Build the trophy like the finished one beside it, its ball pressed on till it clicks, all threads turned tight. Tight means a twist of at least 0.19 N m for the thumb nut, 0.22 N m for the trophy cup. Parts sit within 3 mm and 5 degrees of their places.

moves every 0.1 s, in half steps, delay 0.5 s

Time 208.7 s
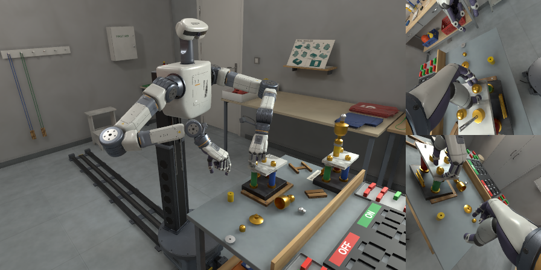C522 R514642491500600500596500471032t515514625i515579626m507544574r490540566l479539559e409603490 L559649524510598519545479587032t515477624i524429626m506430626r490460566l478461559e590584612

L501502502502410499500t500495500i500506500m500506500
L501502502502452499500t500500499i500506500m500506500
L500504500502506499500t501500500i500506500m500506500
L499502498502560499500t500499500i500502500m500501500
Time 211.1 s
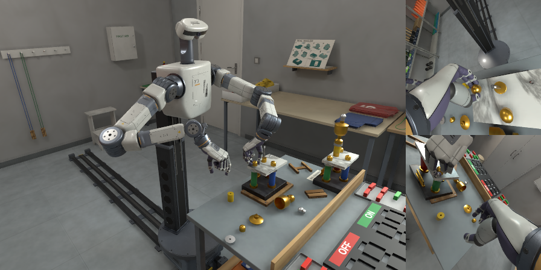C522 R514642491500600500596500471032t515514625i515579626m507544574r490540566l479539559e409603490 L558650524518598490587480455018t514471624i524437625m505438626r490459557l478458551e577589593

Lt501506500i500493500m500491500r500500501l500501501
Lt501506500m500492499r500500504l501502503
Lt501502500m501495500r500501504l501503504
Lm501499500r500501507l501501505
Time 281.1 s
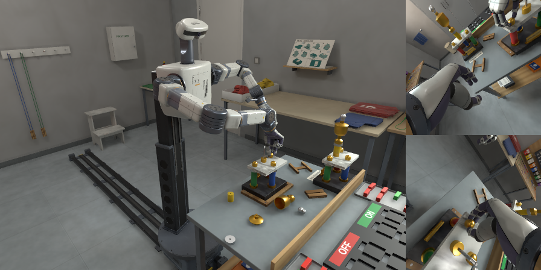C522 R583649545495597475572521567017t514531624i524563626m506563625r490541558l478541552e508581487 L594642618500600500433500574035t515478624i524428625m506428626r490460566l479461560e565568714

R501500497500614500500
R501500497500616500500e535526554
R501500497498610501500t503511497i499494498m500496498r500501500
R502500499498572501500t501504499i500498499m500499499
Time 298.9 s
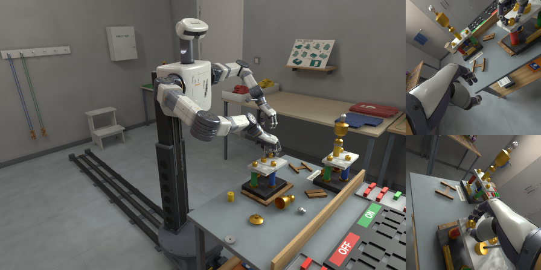C522 R582651545512599500599488496017t515531624i524563625m506563625r490541564l479539558e500586483 L594642618500600500433500574035t515478624i524428625m506428626r490460566l479461560e565568714

R500498500497572499500t512534484i496482493m499482491r500501497l500501498
R500498500497560499500t515534484l500501498
R496498498498532501500t518534484i496485494m499481490r500501498
Rt521534484m498480490r500501498l500501499
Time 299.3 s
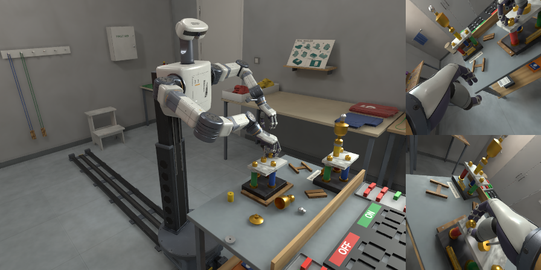C522 R582651545511599497595488471016t511532623i524562625m506563625r490540561l479539555e505590487 L594642618500600500433500574035t515478624i524428625m506428626r490460566l479461560e565569714

Rt523534484l500501499
R496496498500502500500
R496498498t514520494i498492497m497488495
Rt501502500i500499500m500499500r500500501l500499501
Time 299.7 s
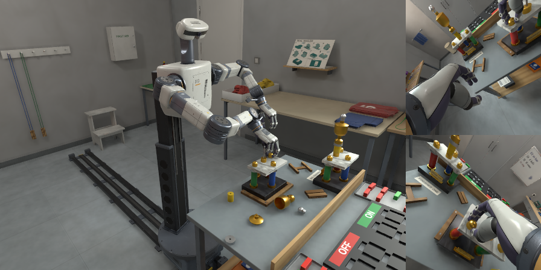C522 R583651546509599492573488433013t504533622i524559624m507564625r490541558l479540553e513597499 L595642618500600500432500574035t515478624i524428625m506428626r490460566l479461560e565568714

Rt500498500i500502500m500502500
R496498498t500496500i500504500m501504500
R496488498t503490500i500509499m500508499r500499502l501500501
R497468499t508489502i500511500m499509500r500499504l501499504e505480493
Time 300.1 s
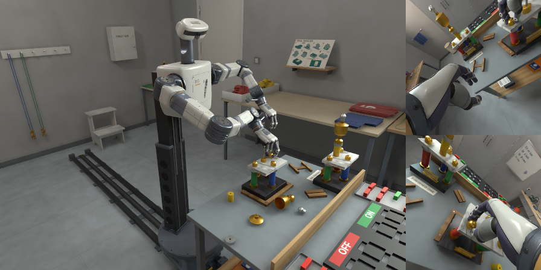C522 R583651546508599491567488427013t504534622i524559624m509564625r490542556l478541551e514597500 L595642618500600500433500574035t515478624i524428625m506428626r490460566l479461560e565568714

R496444498t509492502i498510500m498504500l501499503e507466489
R489420493501498502500t508497501i499504500m498500500
R473412481501494502500t505497500i499503500m498501500r500500502l500500502
R449420463502492503500t503498500r500500502
R426450448503490505500e435472431
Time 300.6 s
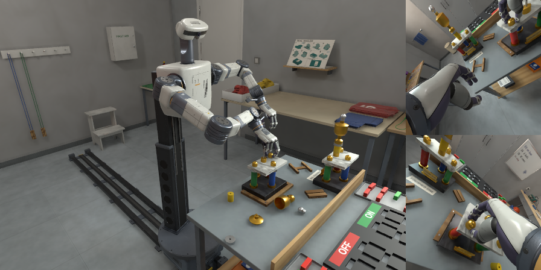C522 R582650545508599491567488427022t504529622i525564625m509569625r490541557l478540552e514597499 L594642618500600500433500574035t515478624i524428625m506428626r490460566l479461560e565568714

R412486439503486505500r500500502l500500502e410484423
R409520437503484505500r500500502e395494429
R408540435503486505500e379504433
R410550439506486506500r500500502l501500501e372504446
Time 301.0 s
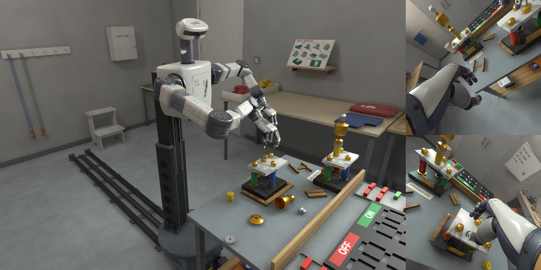C522 R580637544508599492568488427037t513521624i524573625m507573625r490541561l479539555e513589495 L594642618500600500433500574035t515478624i524428625m506428626r490460566l479461560e565568714

R413554441506486506500l501500501e369500455
R416560442503488505500e371498468
R420568444502488503500l500500501e373498480
R428580451502488503500
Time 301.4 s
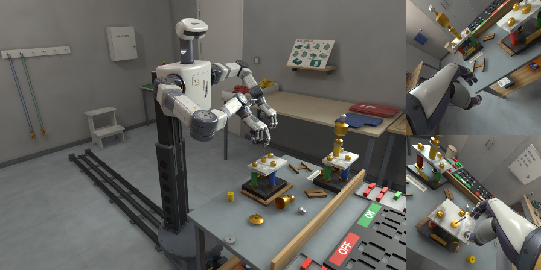C522 R562630531506600494575492435040t515519624i524574625m506575625r490541564l478539558e496586480 L594642618500600500433500574035t515478624i524428625m506428626r490460566l479461560e565568714

R439590459504490502500
R454596468504494502500
R469596478501496502500
R484584488e495524507
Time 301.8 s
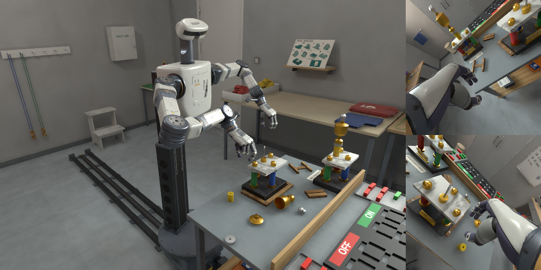C522 R543641518502600498581497442041t515519624i524574625m506575625r490541566l479539559e468586470 L594642618500600500433500574035t515478624i524428625m506428626r490460566l479461560e565568715

R495560496
R499538498500500500500
R500516500
hold
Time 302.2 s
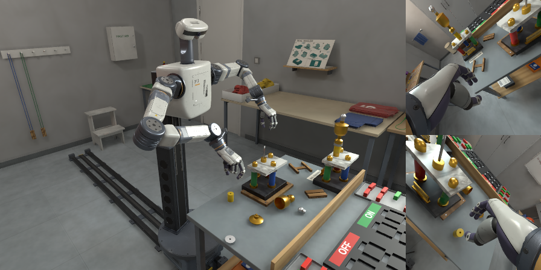C522 R530660509500600500585500448041t515519624i524575625m506575625r490541566l479539560e448588469 L594642618500600500433500574035t515478624i524428625m506428626r490460566l479461560e565568714

hold
hold
hold
R500520500
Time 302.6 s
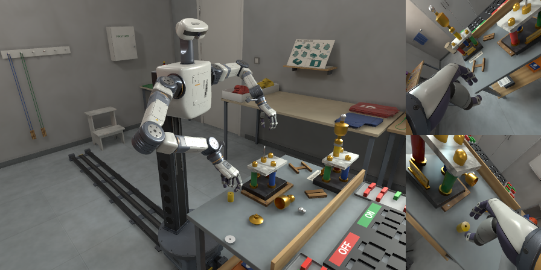C522 R528674508500600500586500449041t515519624i524575625m506575625r490541566l479539560e448592470 L594642618500600500433500574035t515478624i524428625m506428626r490460566l479461560e565569714

R500540500
R500546500
R502538499t500504500i500497500m500495500
R502524499
R500514500t500504500i500496500m500495500
